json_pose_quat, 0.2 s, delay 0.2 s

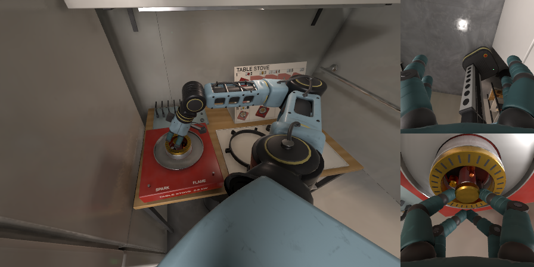R 410 -261 980, 35 21 -91, -52 86 0, 29, tips 19 -22 130, 19 23 131, -19 4 129, -19 -6 129. L 156 459 1133, -5 7 -100, 83 -55 -8, 112, tips 19 66 131, 19 -66 131, -19 -66 131, -19 66 131. Base. Head -50 47. Camera 102 -60 1396, 44 -52 -74, -76 -64 0
{"right": {"position": [0.410, -0.261, 0.980], "rotation": [0.200, -0.263, 0.942, 0.054], "gripper": 0.029, "thumb": [0.019, -0.022, 0.130], "index": [0.019, 0.023, 0.131], "middle": [-0.019, 0.004, 0.129], "ring": [-0.019, -0.006, 0.129]}, "left": {"position": [0.156, 0.459, 1.133], "rotation": [0.041, -0.880, -0.473, 0.004], "gripper": 0.112, "thumb": [0.019, 0.066, 0.131], "index": [0.019, -0.066, 0.131], "middle": [-0.019, -0.066, 0.131], "ring": [-0.019, 0.066, 0.131]}, "base": [0.000, 0.000, 0.000], "head": [-0.870, 0.827]}

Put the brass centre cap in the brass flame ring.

{"right": {"position": [0.411, -0.260, 0.970], "gripper": 0.013, "thumb": [0.019, 0.009, 0.115], "index": [0.019, -0.023, 0.101], "middle": [-0.019, -0.034, 0.095], "ring": [-0.019, 0.032, 0.096]}, "left": {"position": [0.155, 0.460, 1.133], "rotation": [0.041, -0.880, -0.473, 0.003]}}
